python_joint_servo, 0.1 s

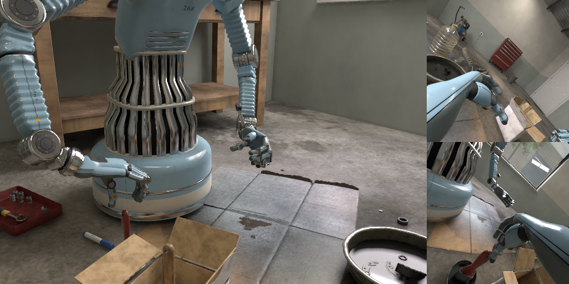R joints 50 73 -81 67 -5 53 32, 428 -300 262, 1 8 -100, 9 99 8, 45, tips 16 58 127, 25 120 127, 6 120 127, -11 120 122, -27 124 106. L joints 13 37 -39 80 25 41 78, 441 88 313, 10 -98 -17, -100 -10 0, 60, tips 16 -51 128, 25 -127 127, 6 -127 127, -11 -128 122, -28 -131 106. Torso joints 25. Camera 1212 -610 682, -76 57 -31, 60 80 1
right.servo_j([0.877, 1.270, -1.408, 1.174, -0.081, 0.919, 0.562])
right.gripper.move(0.045)
right.move_thumb(0.016, 0.058, 0.127)
right.move_index(0.025, 0.120, 0.127)
right.move_middle(0.006, 0.120, 0.127)
right.move_ring(-0.011, 0.120, 0.122)
right.move_little(-0.027, 0.124, 0.106)
left.servo_j([0.225, 0.651, -0.688, 1.397, 0.441, 0.707, 1.357])
left.gripper.move(0.060)
left.move_thumb(0.016, -0.051, 0.128)
left.move_index(0.025, -0.127, 0.127)
left.move_middle(0.006, -0.127, 0.127)
left.move_ring(-0.011, -0.128, 0.122)
left.move_little(-0.028, -0.131, 0.106)
torso.move(0.025)

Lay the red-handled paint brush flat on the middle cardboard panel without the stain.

right.servo_j([0.912, 1.168, -1.436, 1.011, -0.144, 0.999, 0.549])
right.gripper.move(0.036)
right.move_thumb(0.016, 0.063, 0.126)
right.move_index(0.025, 0.115, 0.127)
right.move_middle(0.006, 0.115, 0.127)
right.move_ring(-0.011, 0.115, 0.122)
right.move_little(-0.027, 0.119, 0.106)
left.move_thumb(0.016, -0.052, 0.128)
left.move_index(0.025, -0.126, 0.127)
left.move_middle(0.006, -0.128, 0.127)
